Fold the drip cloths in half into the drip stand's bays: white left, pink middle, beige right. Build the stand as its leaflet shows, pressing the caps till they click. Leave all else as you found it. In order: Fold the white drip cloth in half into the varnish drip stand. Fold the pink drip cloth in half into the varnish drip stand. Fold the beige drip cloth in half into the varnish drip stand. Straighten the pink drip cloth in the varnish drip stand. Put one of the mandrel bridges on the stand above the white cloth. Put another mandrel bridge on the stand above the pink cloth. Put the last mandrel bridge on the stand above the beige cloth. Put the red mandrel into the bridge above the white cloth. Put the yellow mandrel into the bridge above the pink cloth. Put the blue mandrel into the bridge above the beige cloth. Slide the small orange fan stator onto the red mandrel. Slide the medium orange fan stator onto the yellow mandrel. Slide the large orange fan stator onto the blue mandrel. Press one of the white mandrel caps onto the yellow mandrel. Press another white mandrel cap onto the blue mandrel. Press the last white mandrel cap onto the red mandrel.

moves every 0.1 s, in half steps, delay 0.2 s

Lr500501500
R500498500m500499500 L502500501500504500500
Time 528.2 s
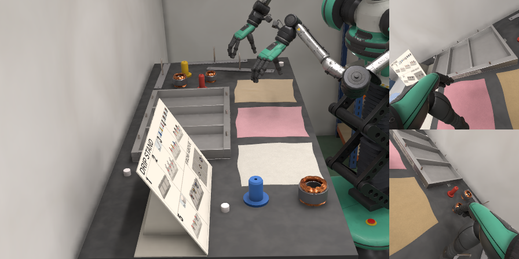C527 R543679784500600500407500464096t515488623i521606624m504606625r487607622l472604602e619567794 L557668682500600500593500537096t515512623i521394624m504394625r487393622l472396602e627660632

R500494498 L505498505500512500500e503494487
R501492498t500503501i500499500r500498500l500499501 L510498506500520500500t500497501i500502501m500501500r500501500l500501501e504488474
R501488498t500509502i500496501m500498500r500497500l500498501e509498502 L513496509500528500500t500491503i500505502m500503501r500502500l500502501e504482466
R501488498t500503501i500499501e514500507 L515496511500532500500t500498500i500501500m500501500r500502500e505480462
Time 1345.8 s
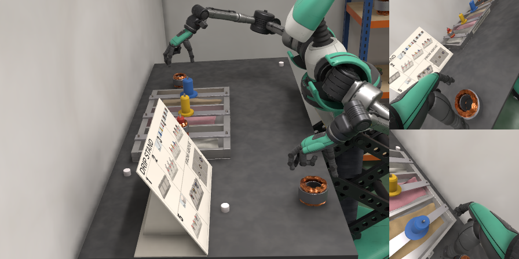C527 R470665730499600500404500471089t515495624i523599626m506599625r490540566l479539560e564640777 L570682533500600500588500453096t515512623i524396625m506394625r490459566l478461560e652675554

R489518587500510500500
R491522587500510500500
R493530584500508502500
R494536582500508502500
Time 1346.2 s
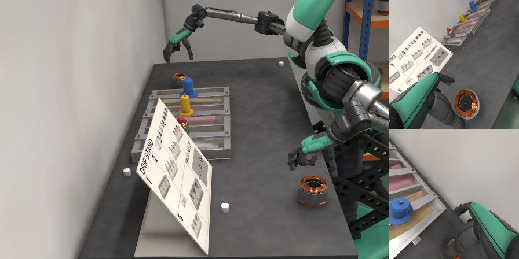C527 R468669749500600501402500478091t515494624i523600626m506600625r490540566l479539560e569643781 L570682533500600500588500453096t515512623i524396625m506394625r490459566l478461560e652675554

R494550574502508500500
R494558564
R495554547500504500500
R500540531
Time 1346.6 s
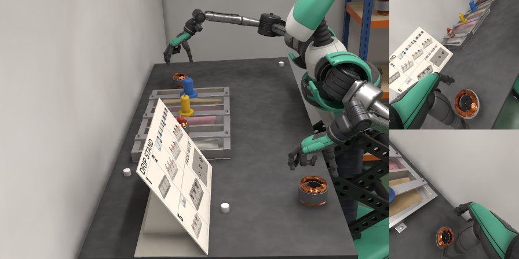C527 R466680768500600501401500483091t515494624i523600626m506600625r490540566l479539560e572647783 L570682533500600500588500453096t515512623i524396625m506394625r490459566l478461560e652675554

R500520515
hold
R500500500
hold
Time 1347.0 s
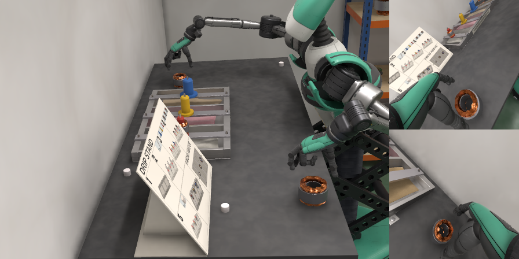C527 R466685772500600501401500484091t515494624i523600626m506600625r490540566l479539560e573648783 L570682533500600500588500453096t515512623i524396625m506394625r490459566l478461560e652675554

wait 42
R500504498
R500510498
R498518499
R498522499t500501500
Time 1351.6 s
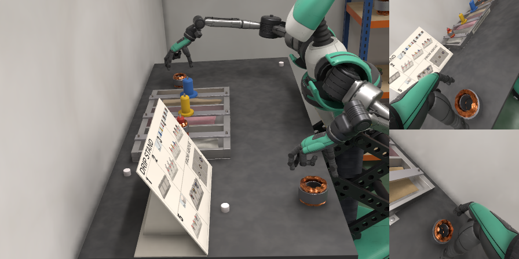C527 R466685772499600501401500484091t515494624i523600626m506600625r490540566l479539560e573648783 L570682533500600500588500453096t515512623i524396625m506394625r490459566l478461560e652675554

R498522499i500499500m500499500
R498524499e498498500
R500524498
R500522500t500501500i500499500m500499500
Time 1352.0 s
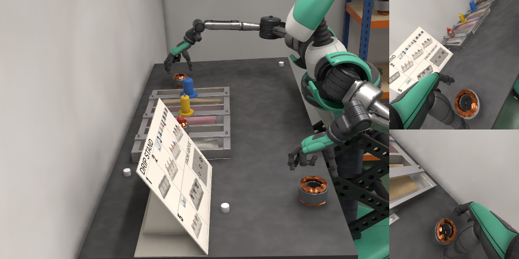C527 R465690771500600501401500484090t515495624i523600626m506600625r490540566l479539560e573649783 L570682533500600500588500453096t515512623i524396625m506394625r490459566l478461560e652675554

R500522500t500505501m500498500
R500524502t500501500
R500526500t500503500
R500524500t500507501i500497501m500497500r500501498l500500498
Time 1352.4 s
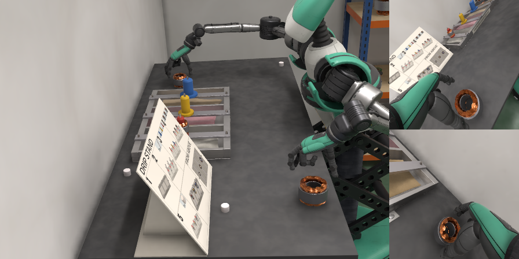C527 R465696771500600501401500484086t515497625i523598626m506598625r490540566l479539560e573650784 L570682533500600500588500453096t515512623i524396625m506394625r490459566l478461560e652675554

R500518500t500499500i500499500m500499500r500500501l500499500
R500514500m500501500r500500501l500500501
Rl500500501
Rm500501500
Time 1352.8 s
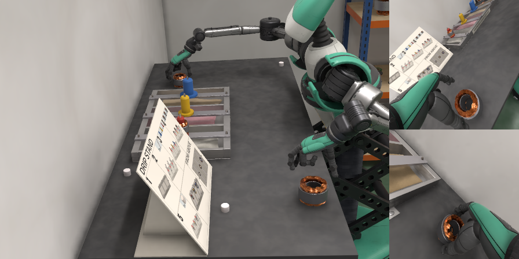C527 R465700771500600501401500484082t515499625i523596626m506596625r490540566l479539559e573651784 L570682533500600500588500453096t515512623i524396625m506394625r490459566l478461560e652675554

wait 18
Rm500499500
Ri500501500
Rt500512501i500495501m500494500r500500498l500500499
Rt500502500i500498500m500497500r500500499l501500500
Rt500507501i500497500m500496500l500500499
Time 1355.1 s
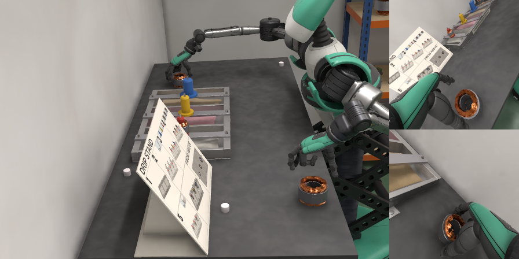C527 R465701771500600501401500484081t515499625i523596626m506595625r490540566l479539560e573651784 L570682533500600500588500453096t515512623i524396625m506394625r490459566l478461560e652675554

Rt500495499i500503499m500501500r500500501l500500501
Rt500499500i500501500m500499500
Rt500511500i500495501m500493500r500500499l500500499
Rt500500499i500498500m500497500r500500501l501500500
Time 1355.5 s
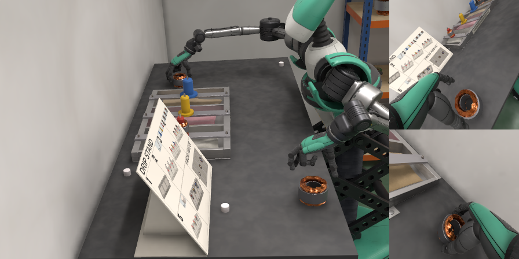C527 R465701771500600501401500484079t515501625i523596626m506593625r490540566l478539560e573651784 L570682533500600500588500453096t515512623i524396625m506394625r490459566l478461560e652675554

Rt500499499i500494499m500495500r500500501
Rt500504500i500500499m500496500r499500500
Rt501526498i500490501m500486498r500500497l500500498
Rt502541492i499483500m500479495
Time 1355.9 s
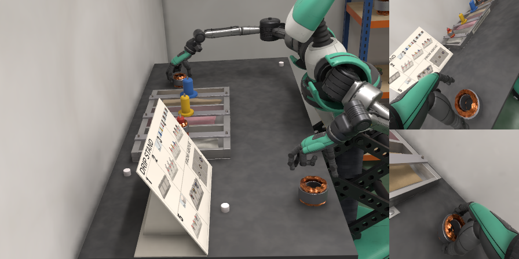C527 R465701771499600501401500484069t515505625i523590625m506587625r490540566l479539560e573651784 L570682533500600500588500453096t515512623i524396625m506394625r490459566l478461560e652675554

Rt502536493r500500497l501500497
Rt502534493i499485499m499478495r500500497l501501497
Rt503540490i498482498m499475494r500500497
Rt503541489r500500497l500500498
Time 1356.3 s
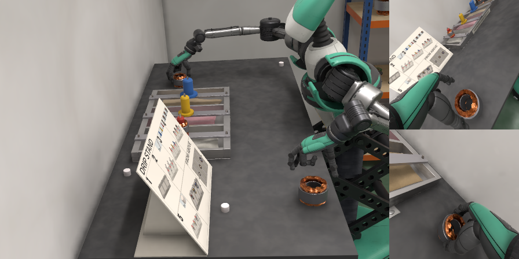C527 R465701771500600501401500484061t515510625i524586626m506586625r490540563l479539557e573651784 L570682533500600500588500453096t515512623i524396625m506394625r490459566l478461560e652675554

Rr500500497l500500498
Rl500500498
Rr500501497l500501498
Rl500501498
hold
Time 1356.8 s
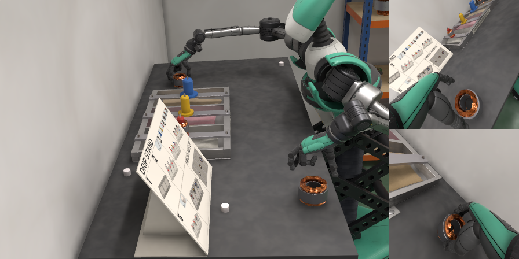C527 R465701771500600501401500484061t515510625i523586626m506585625r490540559l479540553e573651784 L570682533500600500588500453096t515512623i524396625m506394625r490459566l478461560e652675554

hold
Rr499502499l500501499
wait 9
R500496502
R500494502
R500488500
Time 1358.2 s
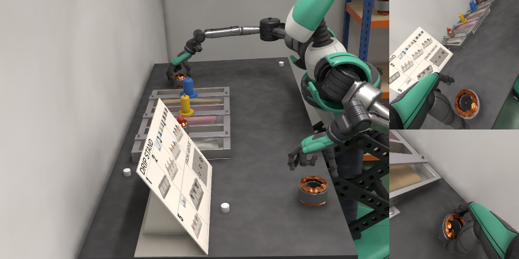C527 R465701771500600501401500484061t515510625i523586626m506586625r490543556l478542551e573651784 L570682533500600500588500453096t515512623i524396625m506394625r490459566l478461560e652675554

R502482500
R502476500
R501474498
R500474498t501541490
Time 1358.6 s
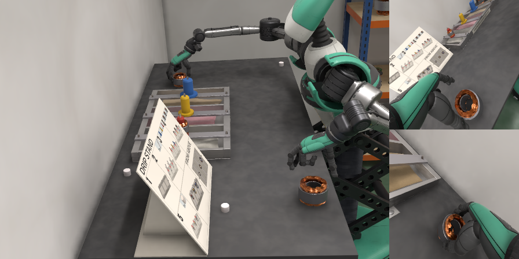C527 R465699772500600501401500484061t516510625i523586626m505586625r490543556l478542551e574651784 L569682533500600500588500453096t515512623i524396625m506394625r490459566l478461560e652675554

R500480498
hold
hold
hold
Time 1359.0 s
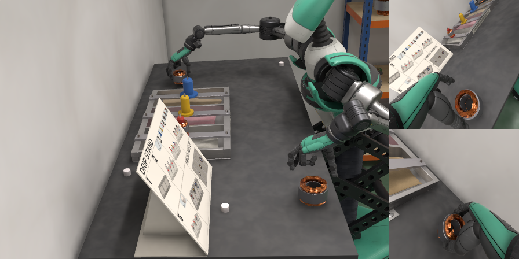C527 R465697771500600501401500484061t516510625i523586626m505586625r490543556l478542551e573650784 L569682533500600500588500453096t515512623i524396625m506394625r490459566l478461560e652675554

hold
R503492497
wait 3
Rt500541490m501475494
hold
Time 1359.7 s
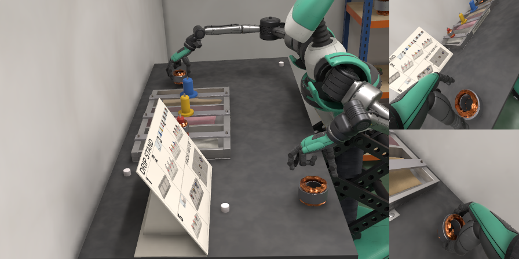C527 R465697771500600501401500484061t516510625i523586626m505586625r490543556l478542551e574650784 L570682533500600500588500453096t515512623i524396625m506394625r490459566l478461560e652675554

hold
hold
hold
hold
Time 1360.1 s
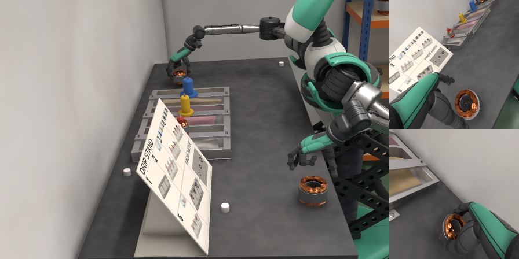C527 R465697771500600501401500484061t514510625i524586626m507586625r490543556l478542551e574650784 L570682533500600500588500453096t515512623i524396625m506394625r490459566l478461560e652675554

hold
hold
hold
hold
Rt503541490
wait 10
Rt504541490
hold
hold
hold
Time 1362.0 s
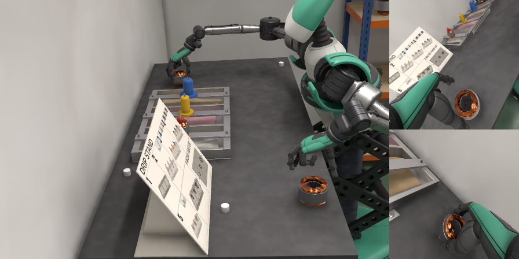C527 R465697771500600501401500484061t516510625i524586626m507586625r490543556l478542551e574650784 L570682533500600500588500453096t515512623i524396625m506394625r490459566l478461560e652675554

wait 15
Rt501541490
hold
hold
hold
hold
hold
R501490498
R501486498
R501482498
R503476495
